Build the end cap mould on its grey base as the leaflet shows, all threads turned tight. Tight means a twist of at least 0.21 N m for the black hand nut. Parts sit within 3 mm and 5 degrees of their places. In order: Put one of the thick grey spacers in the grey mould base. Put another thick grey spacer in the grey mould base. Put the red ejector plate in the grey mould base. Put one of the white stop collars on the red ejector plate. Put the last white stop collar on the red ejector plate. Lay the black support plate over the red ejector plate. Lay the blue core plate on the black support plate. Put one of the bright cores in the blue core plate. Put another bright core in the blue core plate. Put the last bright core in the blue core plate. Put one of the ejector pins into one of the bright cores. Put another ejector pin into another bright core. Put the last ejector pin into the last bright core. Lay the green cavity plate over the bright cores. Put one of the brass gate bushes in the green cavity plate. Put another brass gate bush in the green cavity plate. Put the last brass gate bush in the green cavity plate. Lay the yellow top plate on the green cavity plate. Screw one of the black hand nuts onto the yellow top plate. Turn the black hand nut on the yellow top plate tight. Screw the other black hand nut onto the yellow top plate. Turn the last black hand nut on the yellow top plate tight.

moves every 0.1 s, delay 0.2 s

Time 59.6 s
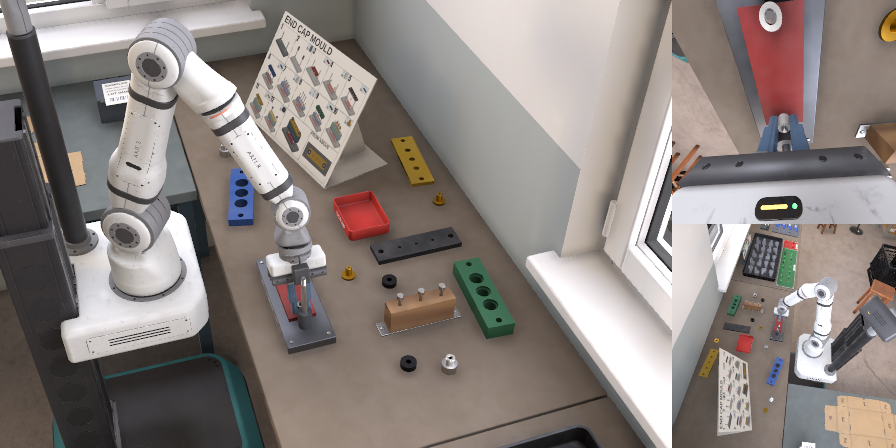C540 R478809545507598480595500532016e422676569

hold
hold
hold
hold
R501493500
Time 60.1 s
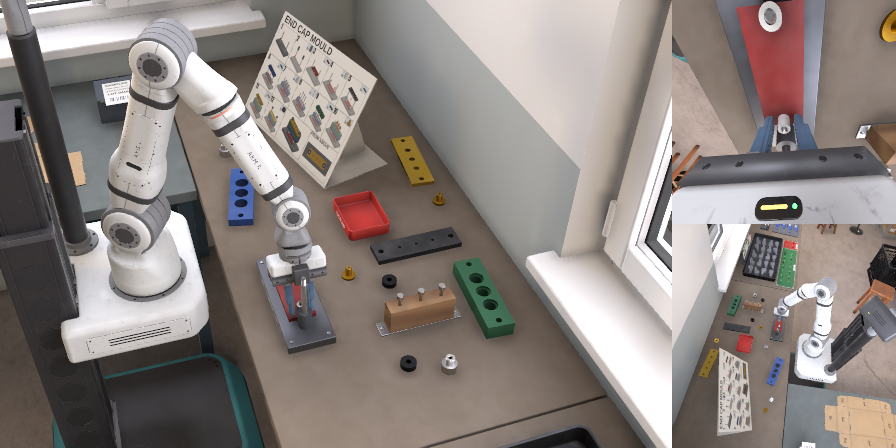C540 R478809545507598479595500532029e422676569

R501483500
R506478506500504500540
R516480516501511500540
R526486523502517501540
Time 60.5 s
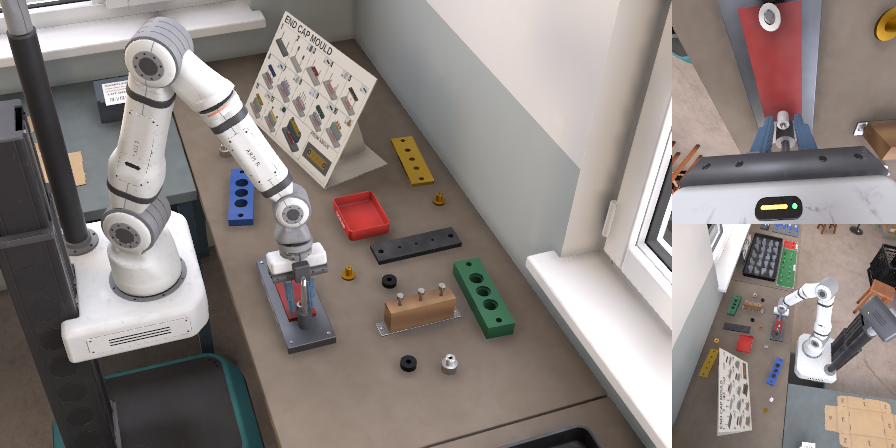C540 R478806545507598479595500531029e419675570

R528493525503519501540
R527497525503518500540
R525499525503518500534
R524500523503518500500
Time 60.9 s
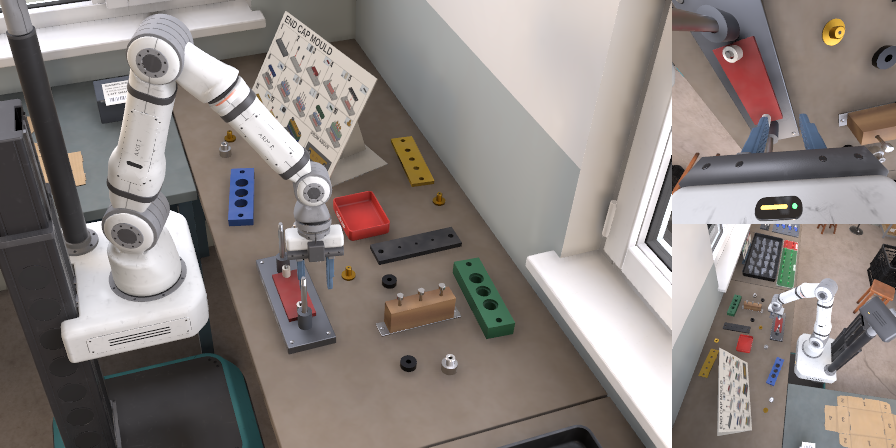C540 R487800554502598481599500511048e421676572

R524501522503518500500
R523501522503519499500
R523501522503519499500
R523501521503518499500
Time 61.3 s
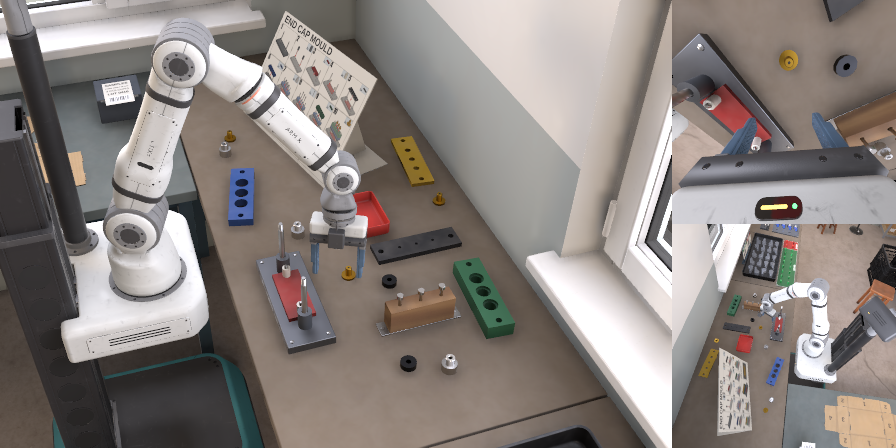C540 R497800564497599485599500484083e431679575

R523501521502518499500
R522501521502518499500
R522501521502518499500
R523500521503518498500
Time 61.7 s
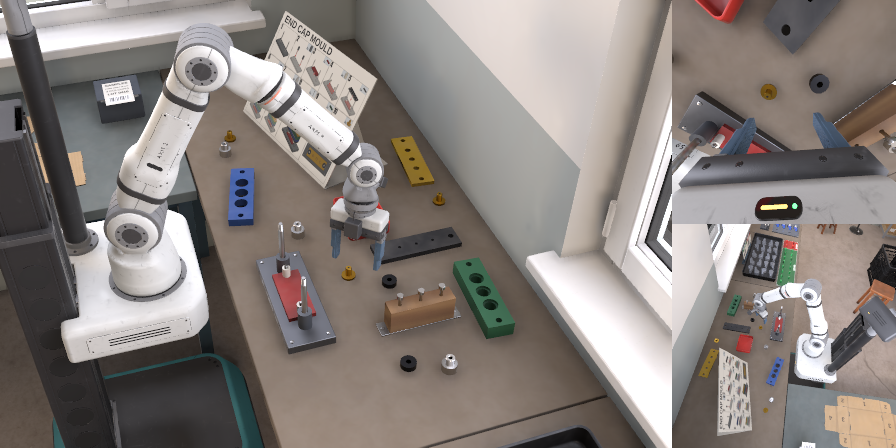C540 R507800573495599489590500457082e439682577

R524500522503518498500
R524501522502518498500
R524501522502518498500
R525501522502519498500
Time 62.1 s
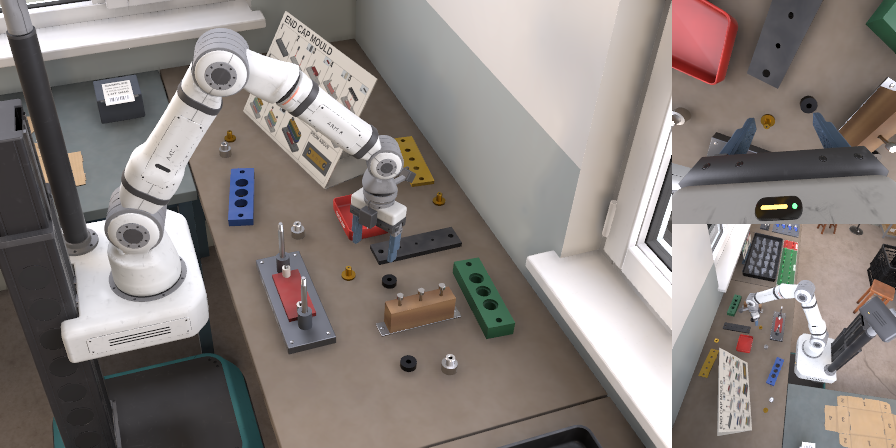C540 R517800582495600494576500435082e446686580

R526501523502519498500
R528501525501518498500
R529501526501518498500
R526501524501516498500
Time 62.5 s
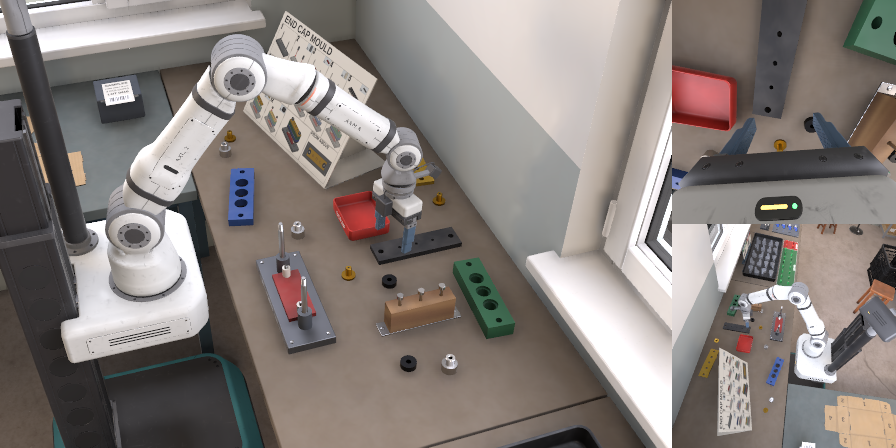C540 R528801592497600498555500416082e453691583

R522501519501512498500
R514500513501507498500
R507500506
hold
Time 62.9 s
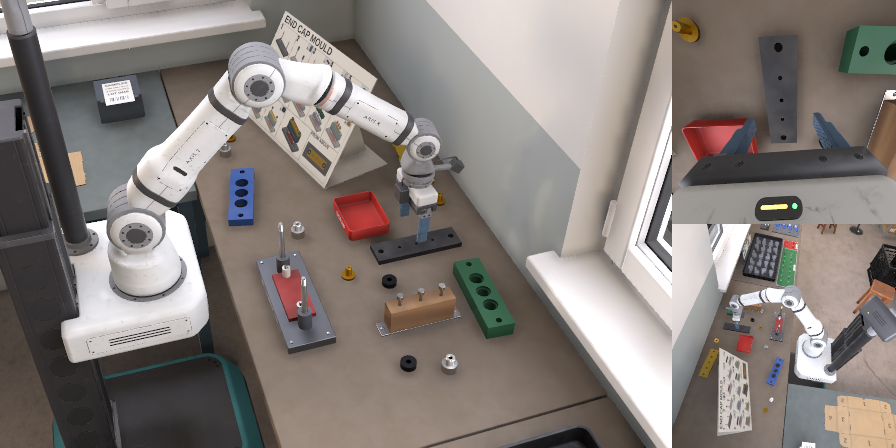C540 R539801601499600500535500406082e460697588

R500499499500500500500
hold
hold
hold
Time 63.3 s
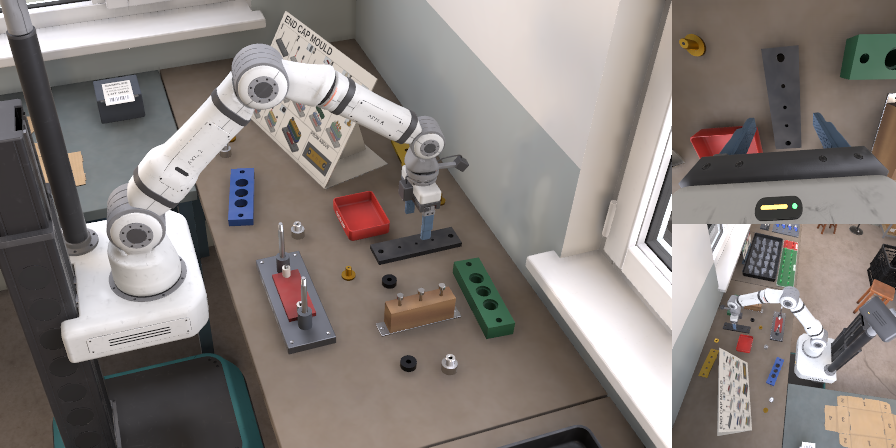C540 R540801603500600500532500405082e461698588

R500510500
R500520499
R501529499
R501530499
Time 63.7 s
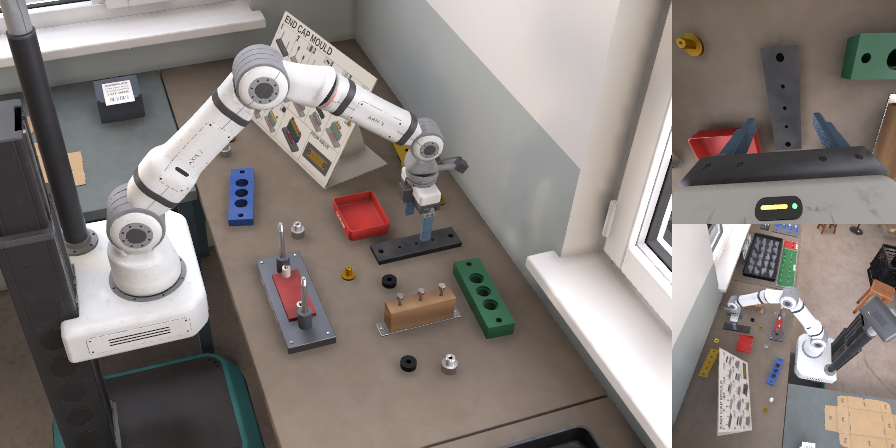C540 R540804603500600500532500405082e461699588

R500527499500501500500
R500519499
R500509500
hold
